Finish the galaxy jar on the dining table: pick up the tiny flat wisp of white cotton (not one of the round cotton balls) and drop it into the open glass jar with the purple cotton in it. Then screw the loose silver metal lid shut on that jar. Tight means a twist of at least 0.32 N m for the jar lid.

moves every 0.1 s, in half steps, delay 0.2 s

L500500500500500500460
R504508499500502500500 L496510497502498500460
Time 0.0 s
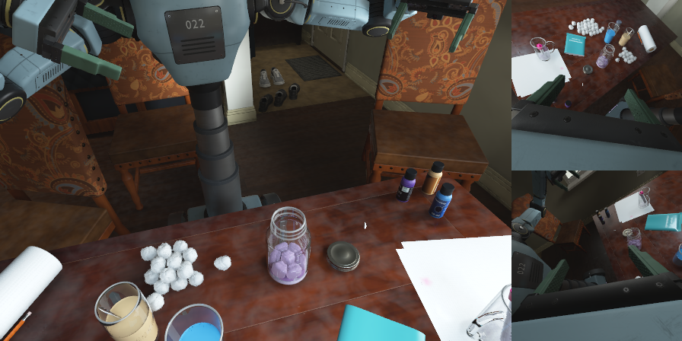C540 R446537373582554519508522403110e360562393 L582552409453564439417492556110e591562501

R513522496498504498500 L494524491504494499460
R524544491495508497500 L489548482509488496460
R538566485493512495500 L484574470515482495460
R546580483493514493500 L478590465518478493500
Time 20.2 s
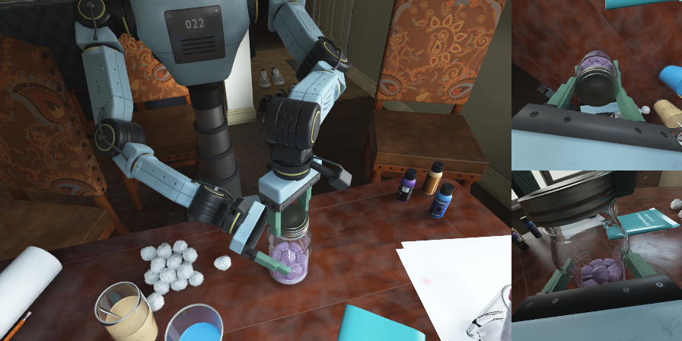C540 R515636344587531462460500409090e409602409 L512613346500600500417500444072e535566417

L500504498500608502500
L500504498500608502500
L500504498500606502500
L500504498500606502500e504500503
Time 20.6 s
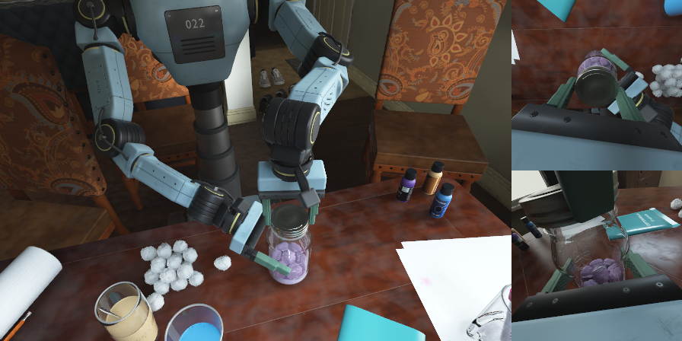C540 R515636344587531462460501409090e409602409 L512613346500600500401500511072e535564416

L500504498500608502500
L500504498500608502500
L500504500500606502500
L500504500500606502500
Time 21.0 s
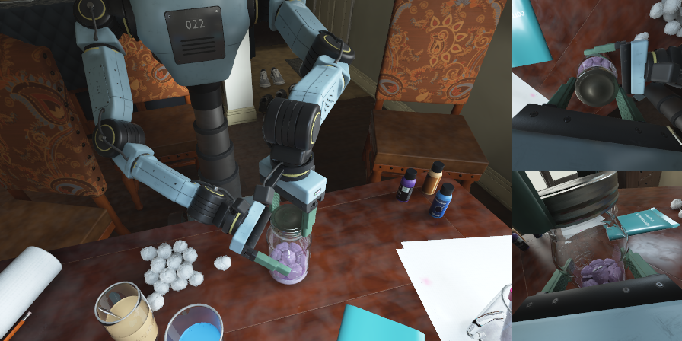C540 R515636344587531462460501409090e409602409 L512613346500600500448500585072e536562416

L500504500500606500500
L500504500500606500500
L500504500500606500500
L500504500500606500500
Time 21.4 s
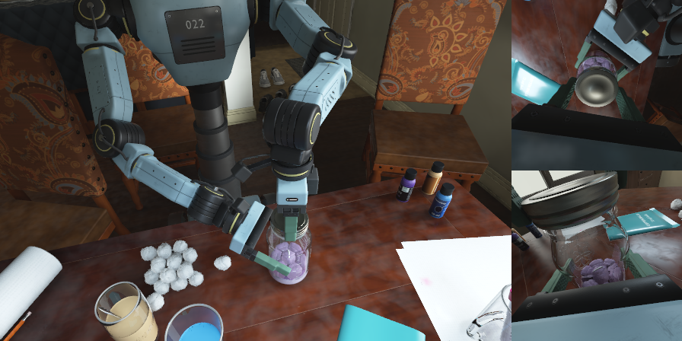C540 R515636344587531462460500409090e409603409 L512613346500600500525500597072e538561416

L500504498502600500500
L500504498502592500500
L500504500500580500500
L500504500500568500500
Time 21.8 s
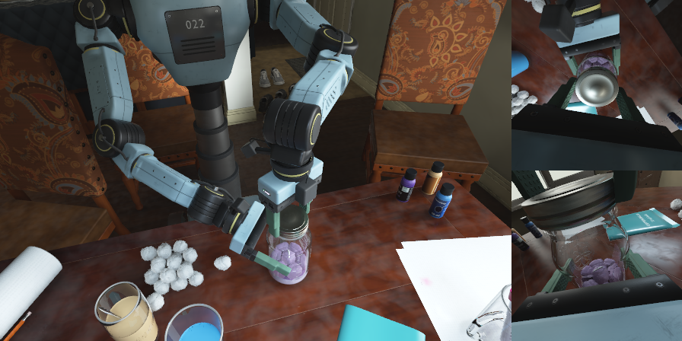C540 R515636344587531462460501409090e409602409 L512613346500600500585500553072e537559416

L500504500500556500500
L500504500500546500500
L500504500500530500500
hold
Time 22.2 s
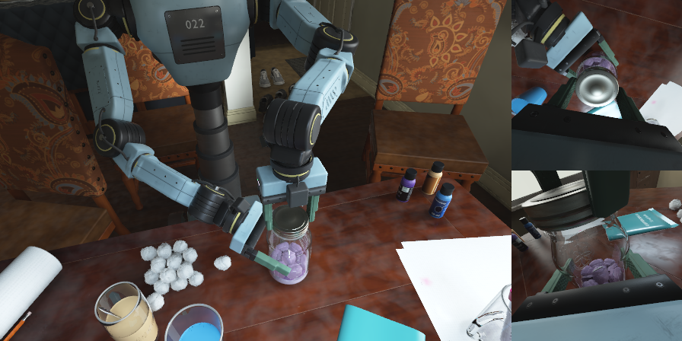C540 R515636344587531460458500409090e409603409 L512613346500600499599500515072e538559416

hold
hold
hold
hold
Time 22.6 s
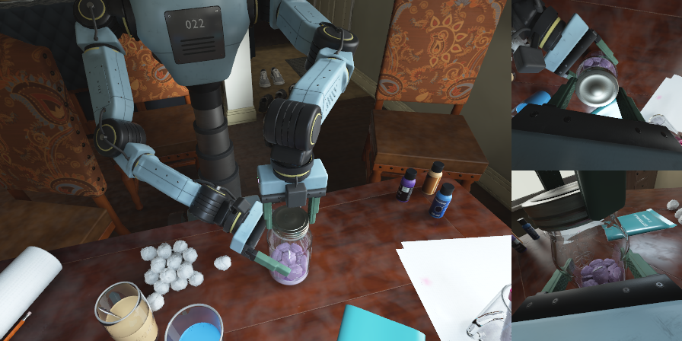C540 R515636343586530459457500410090e409603409 L512613346500600499599500513072e538558416

hold
hold
hold
L500502502502508500520
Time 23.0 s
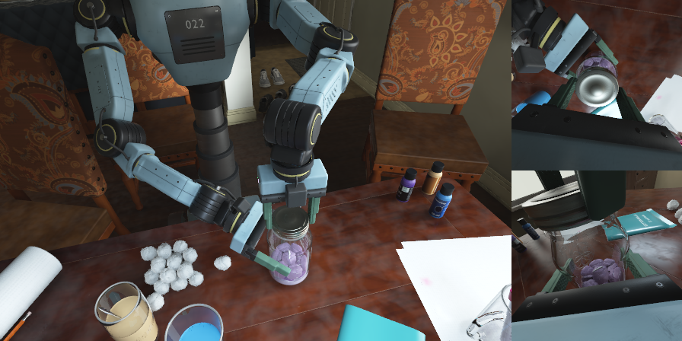C540 R515636343586530459457500410090e409603409 L512613346500600499599500513072e538558416

hold
hold
hold
R500500502500500502520 L500492502500498500500e498506500
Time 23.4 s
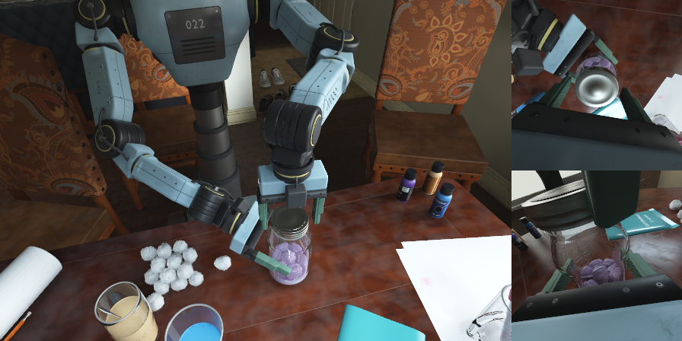C540 R515636344587530462460500409090e409603409 L512614346500600500599500510092e538559416

L500480500500490500500e498498498
L499468504500480500500
L500458510498472500500
R494498501 L501458516492472500500
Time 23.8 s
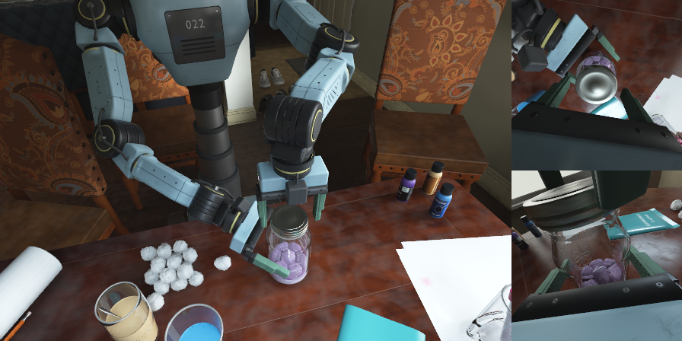C540 R515636344587531462460500408110e408602409 L512610346500600500598500518092e539558416

R484494507e475502495 L502468523485474503500
R468490516 L500474531481474504500
R449482522 L498478538479474504500
R433476527 L499480536479476502500
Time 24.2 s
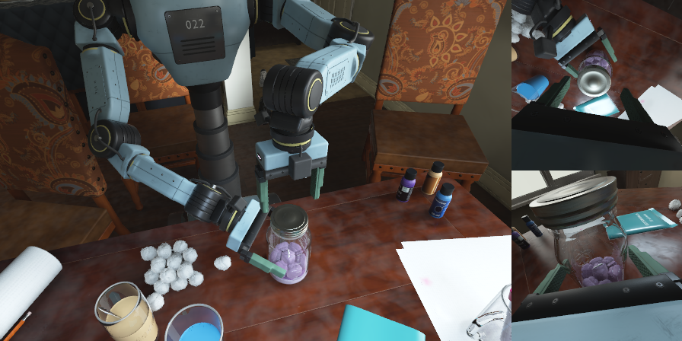C540 R511635346587531462460499408110e403604409 L512602351499599489592505538092e550558421

R429474529 L498484530483482503500
R442478525 L500490520489488502500
R462486519 L500496508
R480494510
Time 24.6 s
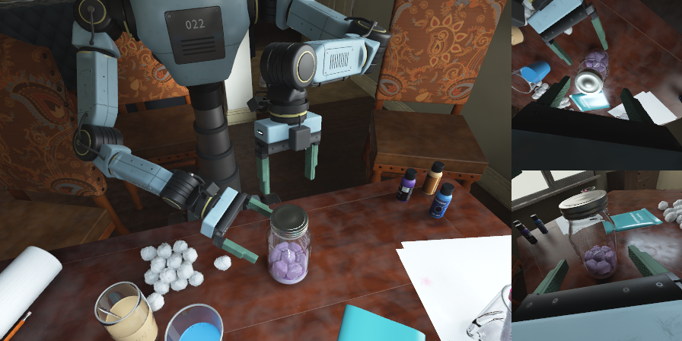C540 R497630352587531461459499409110e388609416 L512598358500597476586512550092e559559427

R493498503
hold
hold
hold
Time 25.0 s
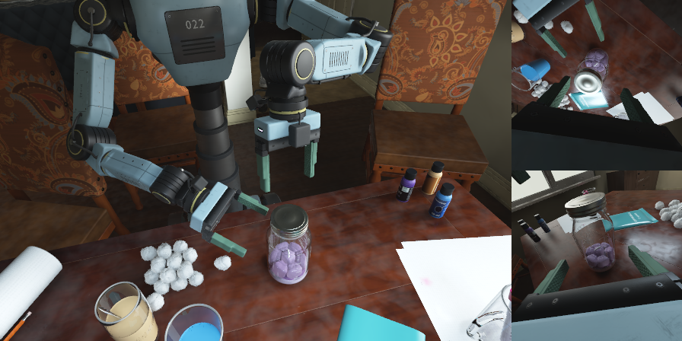C540 R494629353587531462460499408110e385610417 L512598358500597476586512550092e559559427

hold
hold
hold
hold
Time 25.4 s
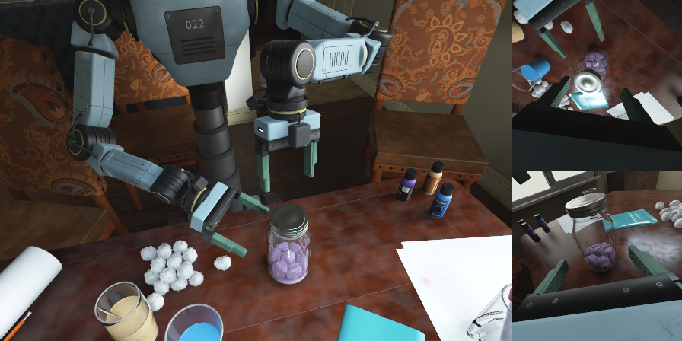C540 R494629353587531462460499408110e385610417 L512598358500597476586512550092e559559427

hold
hold
hold
hold
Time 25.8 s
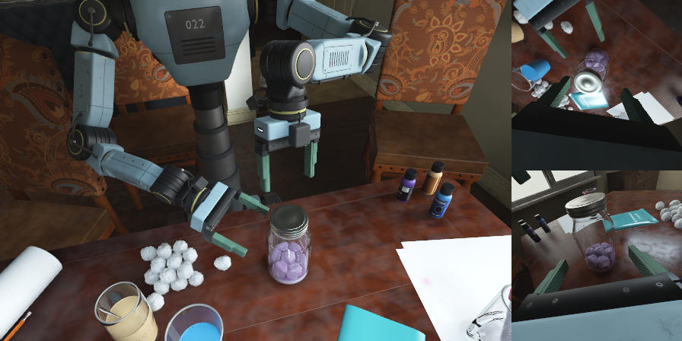C540 R494629353587531462460499408110e385610417 L512598358500597476586512550092e559559427

hold
hold
hold
hold
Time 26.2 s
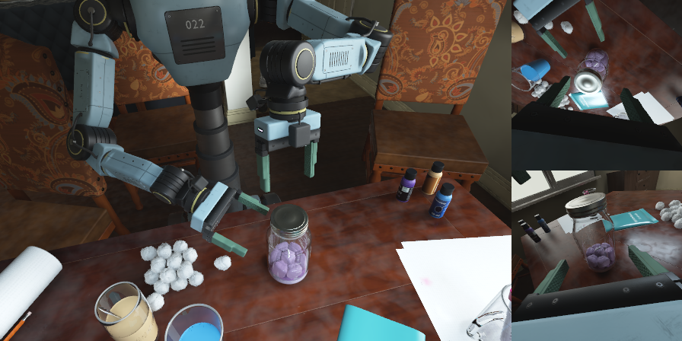C540 R494629353587531462460499408110e385610417 L512598358500597476586512550092e559559427

hold
hold
hold
hold
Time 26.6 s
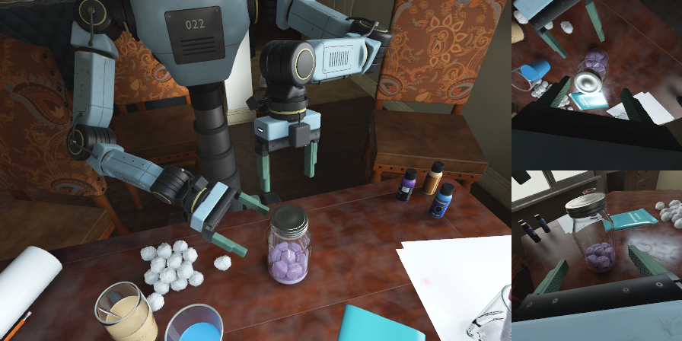C540 R494629353587531462460499408110e385610417 L512598358500597476586512550092e559559427

done
